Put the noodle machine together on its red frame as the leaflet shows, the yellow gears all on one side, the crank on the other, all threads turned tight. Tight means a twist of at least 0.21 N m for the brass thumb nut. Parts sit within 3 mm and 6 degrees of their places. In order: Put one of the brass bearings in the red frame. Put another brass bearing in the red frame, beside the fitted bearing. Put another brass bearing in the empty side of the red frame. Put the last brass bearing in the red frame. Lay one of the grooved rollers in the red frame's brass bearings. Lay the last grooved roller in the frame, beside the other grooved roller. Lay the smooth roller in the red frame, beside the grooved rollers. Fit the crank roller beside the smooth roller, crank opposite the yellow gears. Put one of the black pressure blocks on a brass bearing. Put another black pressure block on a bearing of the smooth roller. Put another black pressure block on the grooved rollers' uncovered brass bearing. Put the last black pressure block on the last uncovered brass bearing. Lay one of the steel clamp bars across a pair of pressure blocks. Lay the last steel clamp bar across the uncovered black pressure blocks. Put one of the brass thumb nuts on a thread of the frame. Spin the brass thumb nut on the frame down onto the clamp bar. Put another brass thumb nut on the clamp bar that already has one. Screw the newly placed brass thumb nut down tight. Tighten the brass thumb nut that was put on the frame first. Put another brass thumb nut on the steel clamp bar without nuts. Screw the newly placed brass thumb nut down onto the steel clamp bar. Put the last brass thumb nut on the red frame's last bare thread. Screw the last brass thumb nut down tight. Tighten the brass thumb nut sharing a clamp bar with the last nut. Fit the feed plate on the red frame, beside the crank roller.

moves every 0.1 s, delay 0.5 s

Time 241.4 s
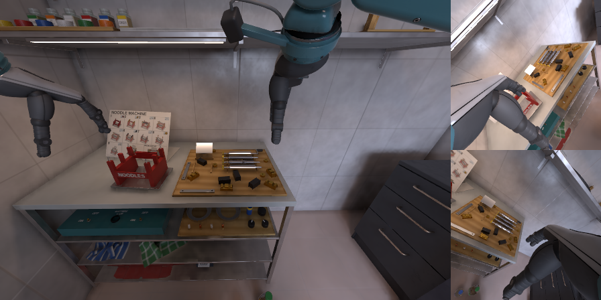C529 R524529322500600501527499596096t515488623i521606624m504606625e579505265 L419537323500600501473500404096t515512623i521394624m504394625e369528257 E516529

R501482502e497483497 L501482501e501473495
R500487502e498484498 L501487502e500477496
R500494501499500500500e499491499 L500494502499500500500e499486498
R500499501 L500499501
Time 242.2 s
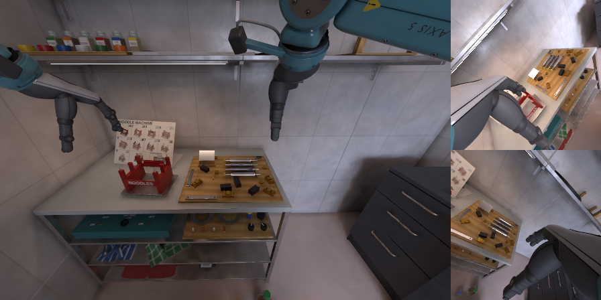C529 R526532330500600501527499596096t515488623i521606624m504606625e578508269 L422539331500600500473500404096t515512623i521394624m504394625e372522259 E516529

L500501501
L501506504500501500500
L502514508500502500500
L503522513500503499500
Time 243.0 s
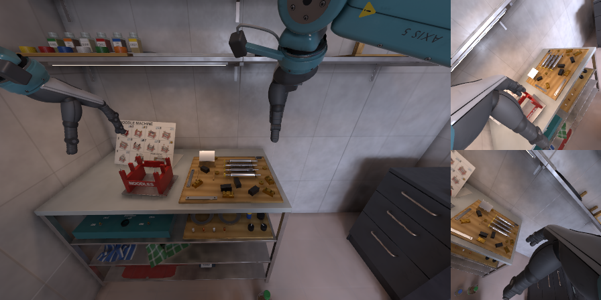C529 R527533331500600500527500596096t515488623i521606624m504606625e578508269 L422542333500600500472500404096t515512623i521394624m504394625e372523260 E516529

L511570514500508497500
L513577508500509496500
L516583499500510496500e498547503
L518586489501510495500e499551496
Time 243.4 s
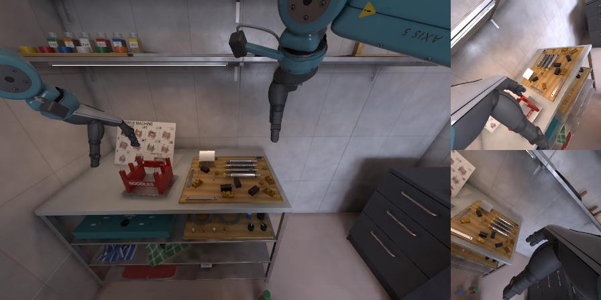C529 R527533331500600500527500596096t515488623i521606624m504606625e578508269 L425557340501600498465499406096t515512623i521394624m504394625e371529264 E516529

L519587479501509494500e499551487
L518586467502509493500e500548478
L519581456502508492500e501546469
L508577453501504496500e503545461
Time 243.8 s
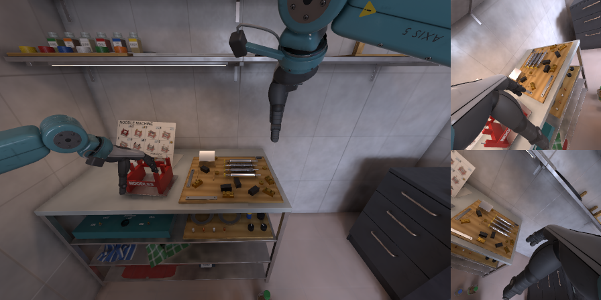C529 R527533330500600500527500596096t515488623i521606624m504606625e578508269 L430588345505600497454500411096t515512623i521394624m504394625e370543269 E516529

L489576455500498503500e507543454
L475576454498495509500e511539448
L471573446497495513500e515533445
L472568438495495514500e519528443
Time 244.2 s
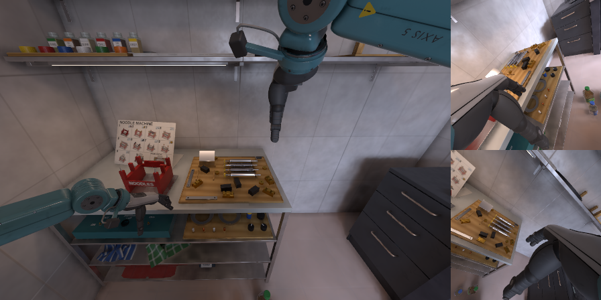C529 R527533331500600500527500596096t515488623i521606624m504606625e578508269 L438625334514599498442506419096t515512623i521394624m504394625e370565264 E516529

L475561433494496514500e522521443
L478553429493497514500e524514445
L481544427493499514500e525507448
L485535428493500513500
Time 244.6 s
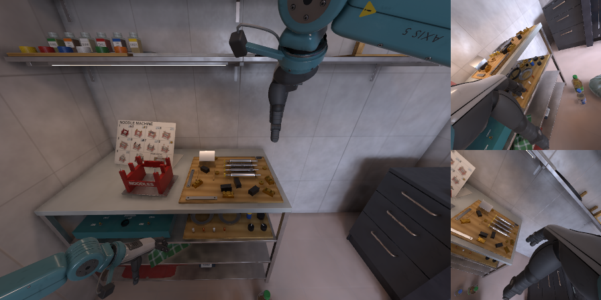C529 R527533331500600500527500596096t515488623i521606624m504606625e578508269 L434654316511599497443504418096t515512623i521394624m504394625e373583245 E516529

L488527432493500512500
L490521437492500511500
L493515444493500510500
L496510453494501508500
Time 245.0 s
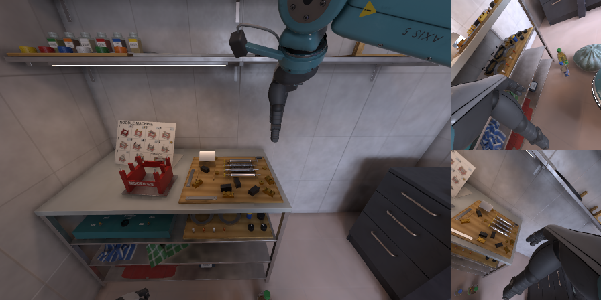C529 R527533331500600500527500596096t515488623i521606624m504606625e578508269 L422683284489599488449484415096t515512623i521394624m504394625e381592221 E516529

L497507462495501506500
L498504472496501504500
L499502482497500503500
L500501492
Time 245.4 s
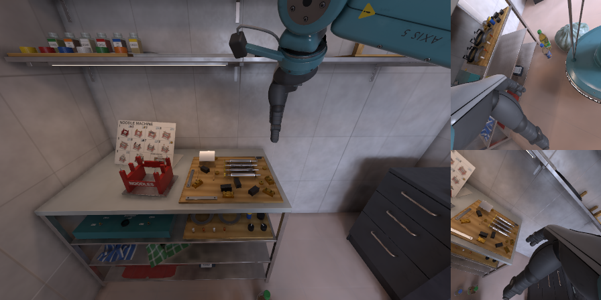C529 R527533331500600500527500596096t515488623i521606624m504606625e578509269 L416693258474594479453468418096t515512623i521394624m504394625e391591202 E516529

hold
hold
hold
R498501500500499502500
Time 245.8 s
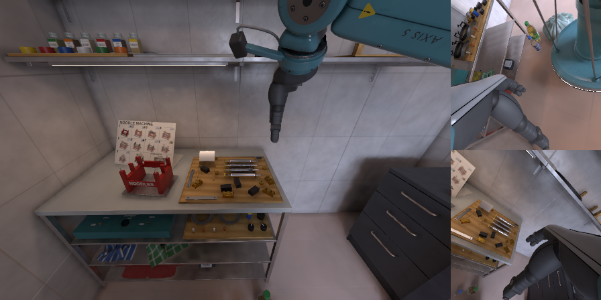C529 R527533331500600500527500596096t515488623i521606624m504606625e578508269 L414696240465589472455458421096t515512623i521394624m504394625e398589193 E516529

R493504499499499505500
R487508497497498510500
R480511495495497516500e507509503
R474513493493497522500e509512504
R468511489490497527500e511517505
R463508485487497532500e512520506
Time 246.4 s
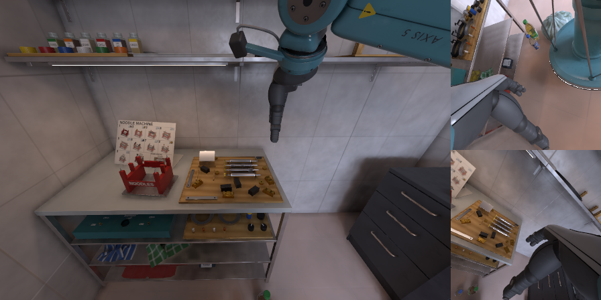C529 R526533331499600500527500596096t515488623i521606624m504606625e579509269 L415697238464589471456457421096t515512623i521394624m504394625e399589192 E516529

R461501481484499537500e517524504
R461492477480501542500e518527504
R464481476475503546500e519533504
R472469477469505549500e519536503
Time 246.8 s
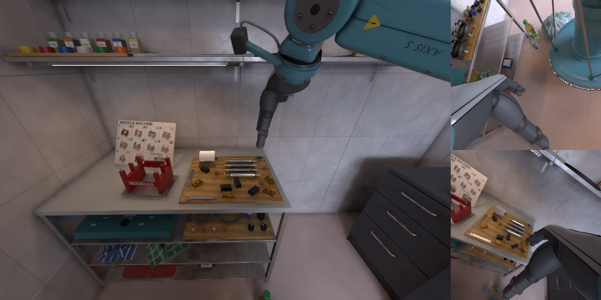C529 R517537328477597493522513597096t515488623i521606624m504606625e581513271 L414696238464589471456457421096t515512623i521394624m504394625e399589192 E516529

R483457481464506552500e522538499
R498449489459507553500e521540497
R516445501453508553500e520543495
R534447513447507553500e520544491
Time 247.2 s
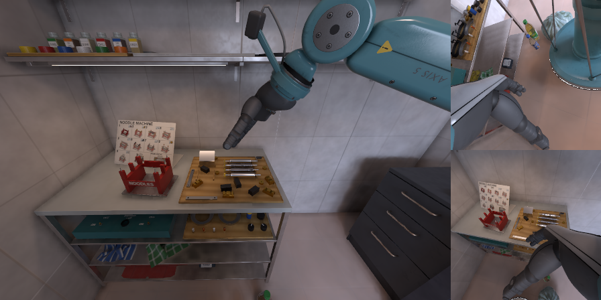C529 R499537319432568472505542591096t515488623i521606624m504606625e587522273 L414696238464589471456457421096t515512623i521394624m504394625e399588192 E516529

R551456526443506553500e519545488
R565471538441505553500e518545484
R574493545439504552500
R578516548437502551500
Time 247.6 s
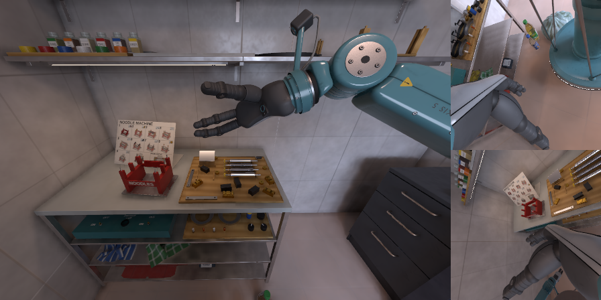C529 R490516311407487465467573560096t515488623i521606624m504606625e595537273 L414696238464589471456457421096t515512623i521394624m504394625e399588192 E516529

R577539546437501550500
R572561540438501549500
R562578529439501548500e511535471
R550590514440501545500e510532469
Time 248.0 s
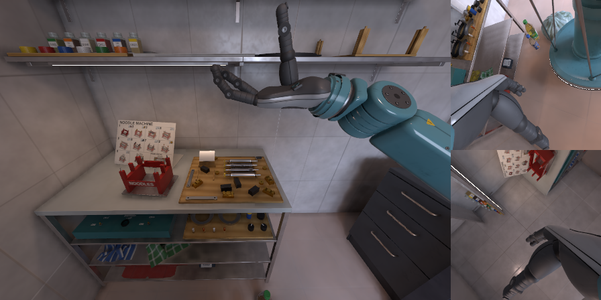C529 R511495323447417518417555509096t515488623i521606624m504606625e604555268 L414696238464589471456457421096t515512623i521394624m504394625e399589192 E516529

R541594502444504540500
R537590493449508533500
R535584485453512527500
R534576479457514521500
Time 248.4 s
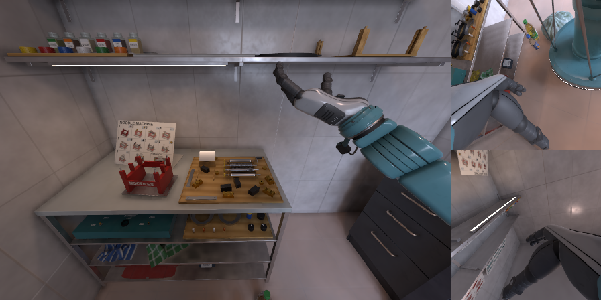C529 R542507343498443582401490491096t515488623i521606624m504606625e611572257 L414697239464589471456457421096t515512623i521394624m504394625e399589192 E516529

R531567474461515517500e508502482
R528558470464515515500e507501484
R524551467467514512500e506500485
R520542466471513510500e506499487
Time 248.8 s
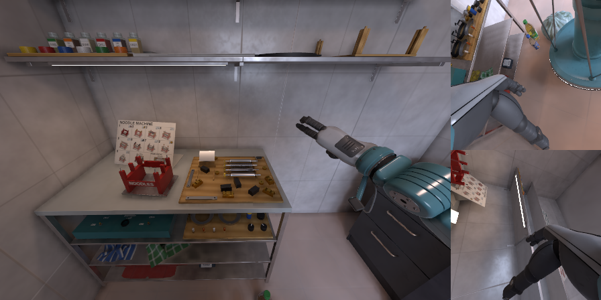C529 R563548348512530595427439529096t515488623i521606624m504606625e615582244 L414696238464589471456457421096t515512623i521394624m504394625e399588192 E516529

R516534467475512508500e505499489
R513527471479510506500
R510520475483508504500
R507515480487506503500
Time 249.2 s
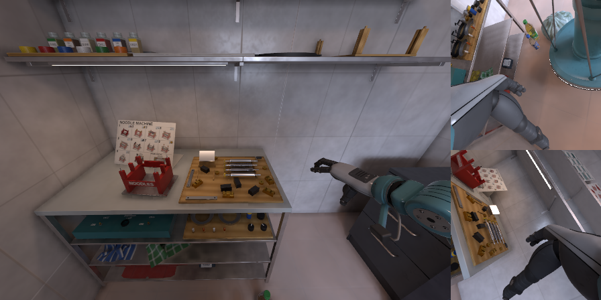C529 R579585335509586551459457580096t515488623i521606624m504606625e619583235 L414696238464589471456457421096t515512623i521394624m504394625e399588192 E516529

R504509486491505502500
R503504493495503501500
R501501498
hold
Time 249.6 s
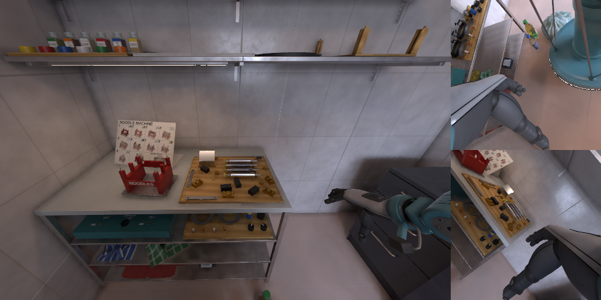C529 R586601320503599515479486597096t515488623i521606624m504606625e621583230 L414696238464589471456457421096t515512623i521394624m504394625e399588192 E516529

hold
R500500500
B501501501
B503503501
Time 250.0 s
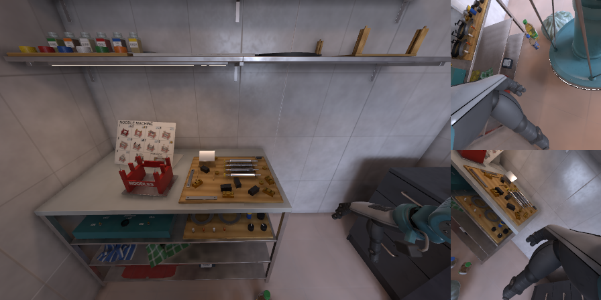C529 R588605313500600500486500599096t515488623i521606624m504606625e622582228 L414696238464589471456457421096t515512623i521394624m504394625e399588192 E516529

B505505502
B506506503
B506507503
B505506503
B504505502
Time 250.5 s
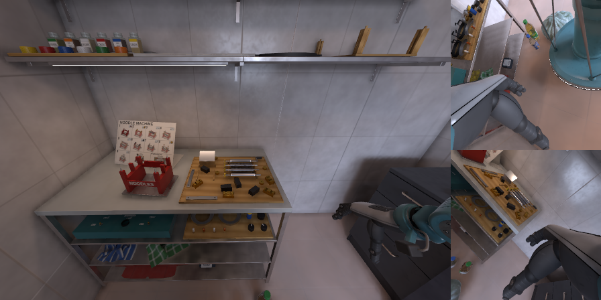C529 R588605313500600500486500599096t515488623i521606624m504606625e622582228 L414696239464589471456457421096t515512623i521394624m504394625e399588192 E516529

B503503501
hold
hold
hold
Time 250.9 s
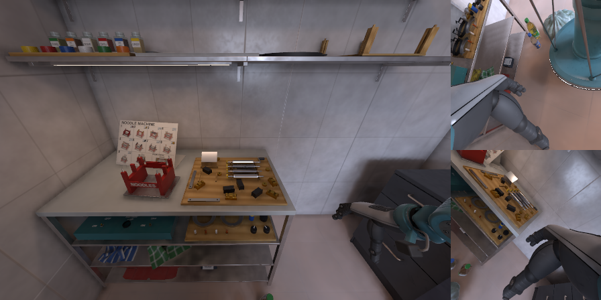C529 R588605313500600500486500599096t515488623i521606624m504606625e622582227 L414696238464589471456457421096t515512623i521394624m504394625e399588192 E516529

B500501501
hold
B501501501
B502501501
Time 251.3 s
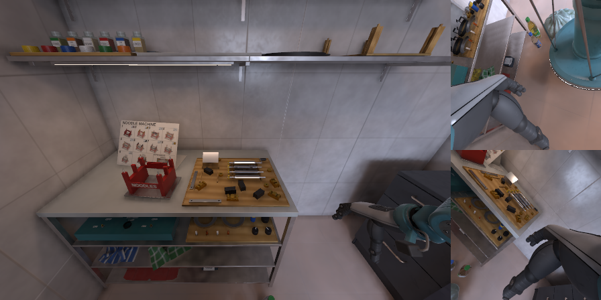C529 R588605313500600500486500599096t515488623i521606624m504606625e622582228 L414696238464589471456456421096t515512623i521394624m504394625e399588192 E516529

B502502501
B502502500
B502502501
B502503501
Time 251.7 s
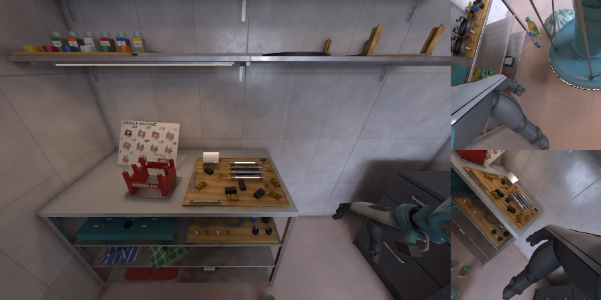C529 R588605313500600500486500599096t515488623i521606624m504606625e622582228 L414696238464589471456457421096t515512623i521394624m504394625e399588192 E516529

B502503501
B503503501
B503503502
L500500500 B503503502
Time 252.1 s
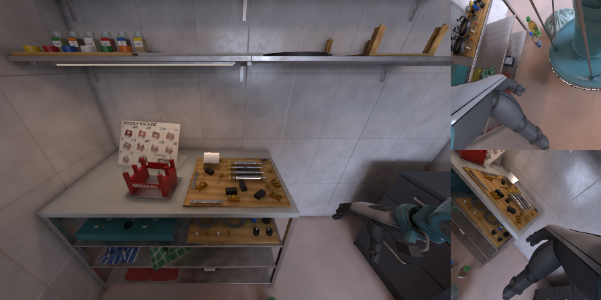C529 R588605313500600500486500599096t515488623i521606624m504606625e622582228 L415696238464589471456457421096t515512623i521394624m504394625e399588192 E516529

B503503501
B503503501
B503503502
B503504502
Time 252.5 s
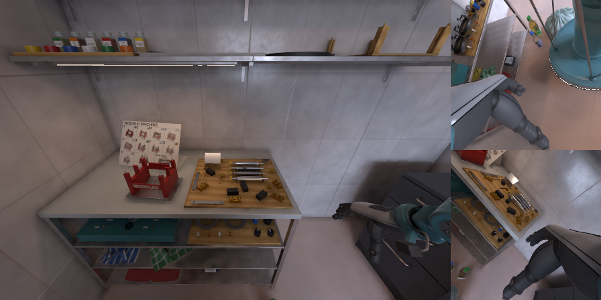C529 R588605313500600500486500599096t515488623i521606624m504606625e622582228 L414696238464589471456457421096t515512623i521394624m504394625e399588192 E516529

B503504502
B504504502
B504504502
B503504501
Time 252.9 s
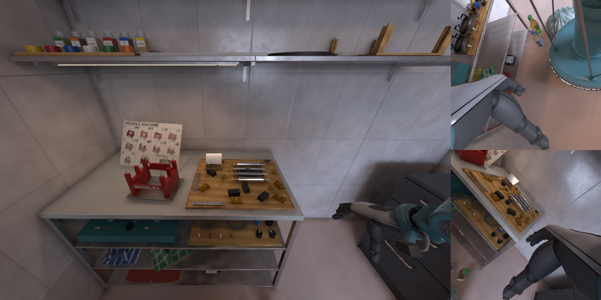C529 R588605313500600500486500599096t515488623i521606624m504606625e622582228 L414696238464589471456457421096t515512623i521394624m504394625e399588192 E516529

B503504501
B504504502
B504504502
B503503502
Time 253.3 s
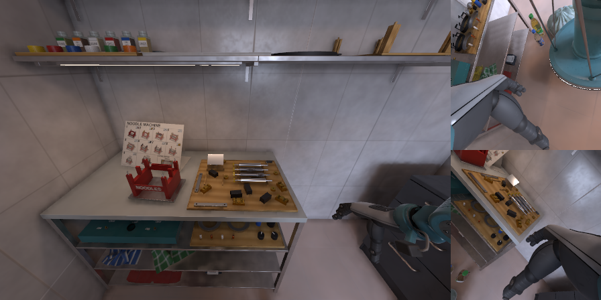C529 R588605313500600500486500599096t515488623i521606624m504606625e622582228 L414696238464589471456457421096t515512623i521394624m504394625e399588192 E516529

B503503502
B504504502
B504504502
B503504502
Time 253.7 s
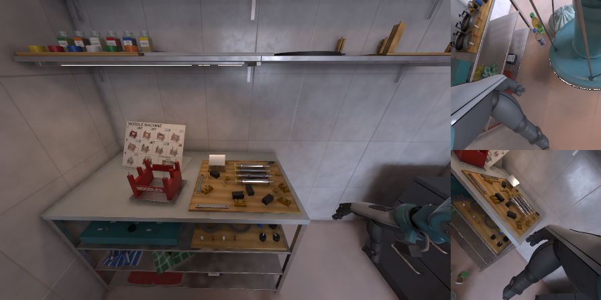C529 R588605313500600500486500599096t515488623i521606624m504606625e622582228 L414696238464589471456457421096t515512623i521394624m504394625e399588192 E516529

B503503501
B503503501
B503503501
B503503502
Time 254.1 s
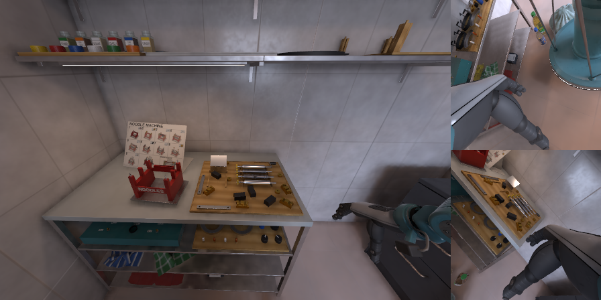C529 R588605313500600500486500599096t515488623i521606624m504606625e622582227 L414696238464589471456457421096t515512623i521394624m504394625e399588192 E516529

B502503502
B502503501
B502502501
B502502501
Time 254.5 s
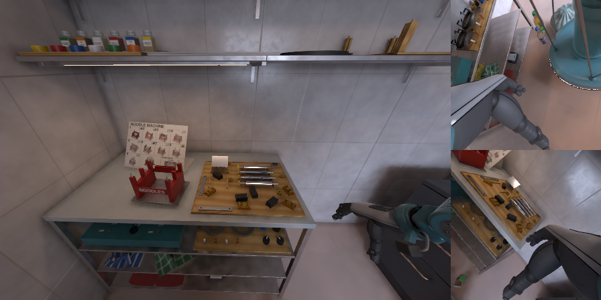C529 R588605313500600500486500599096t515488623i521606624m504606625e622582228 L414696238464589471456457421096t515512623i521394624m504394625e399588192 E516529

B502502501
hold
B501501501
B501502501
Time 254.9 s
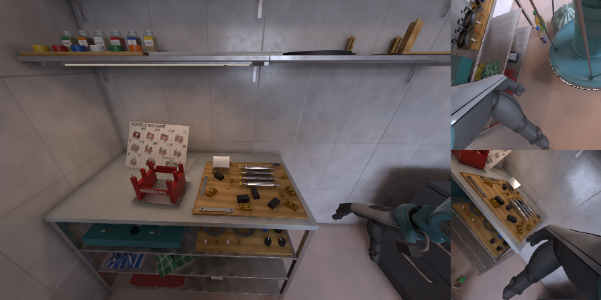C529 R588605313500600500486500599096t515488623i521606624m504606625e622582228 L414696238464589471456457421096t515512623i521394624m504394625e399588192 E516529

hold
hold
B501500500
hold
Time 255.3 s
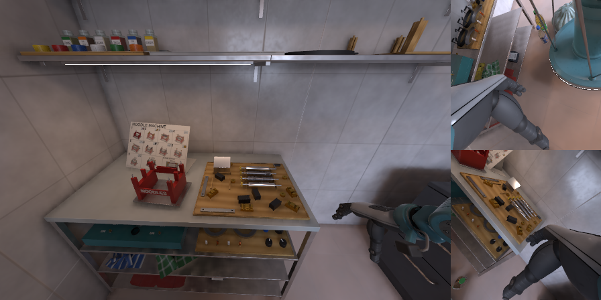C529 R588605313500600500486500599096t515488623i521606624m504606625e622582228 L414696238464589471456457421096t515512623i521394624m504394625e399588192 E516529

B504504502
B510511505
B517519509
B523526512
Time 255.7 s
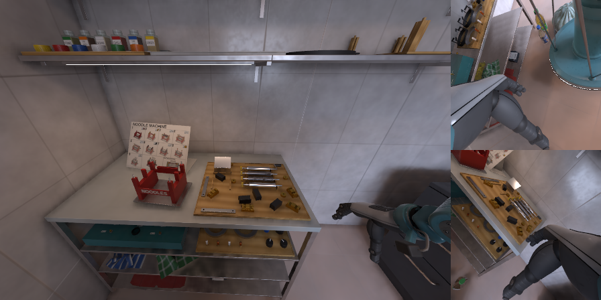C529 R588605313500600500486500599096t515488623i521606624m504606625e622582228 L414696238464589471456457421096t515512623i521394624m504394625e399588192 E516529

B529533515
B534538517
B537542519
B540545521
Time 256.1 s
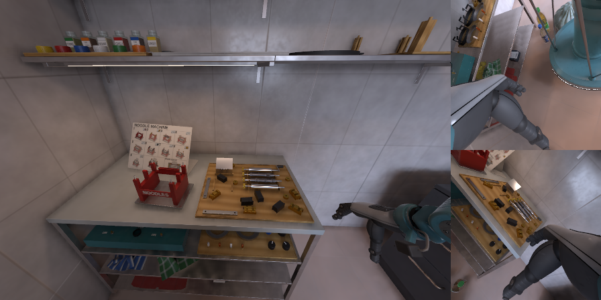C529 R588605313500600500486500599096t515488623i521606624m504606625e622582229 L414696239464589471456457421096t515512623i521394624m504394625e399588193 E516529

B542548522
B543549523
B543549523
B543549522
